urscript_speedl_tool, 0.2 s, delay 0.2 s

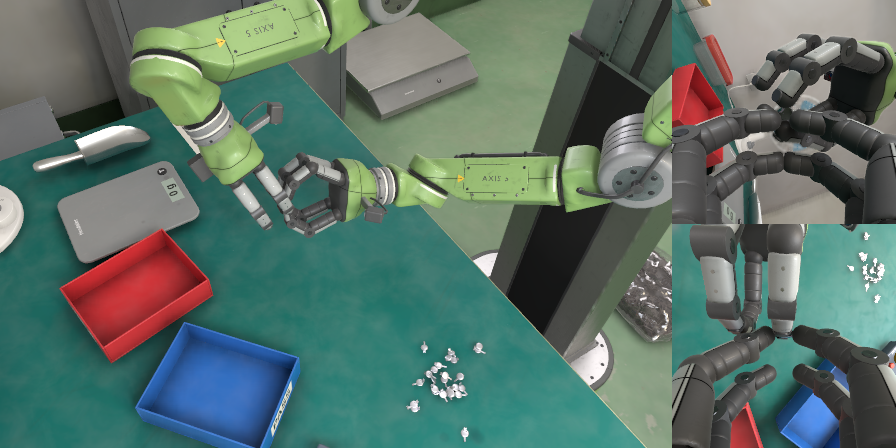R -91 645 573, 42 91 -8, 44 -28 -86, 13, tips 18 -14 147, 18 15 147, -18 15 147, -18 -15 147. L -84 649 598, -93 -18 -32, 7 -94 33, 5, tips 18 11 131, 18 -10 131, -18 -6 130, -18 7 130. Camera 834, 0 76 65, 100 0 0

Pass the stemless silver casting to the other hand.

speedl(in_tool([0.000, 0.000, 0.000, 0.00, 0.00, 0.00]), a=5) # right
rq_move(240) # right
set_thumb([0.000, -0.013, -0.003]) # right
set_index([0.000, 0.016, 0.001]) # right
set_middle([0.000, -0.014, 0.001]) # right
set_ring([0.000, 0.014, 0.001]) # right
speedl(in_tool([0.000, 0.000, 0.000, 0.00, 0.00, 0.00]), a=5) # left
rq_move(255) # left
set_thumb([0.000, 0.000, 0.000]) # left
set_index([0.000, 0.000, 0.000]) # left
set_middle([0.000, 0.000, 0.000]) # left
set_ring([0.000, 0.000, 0.000]) # left
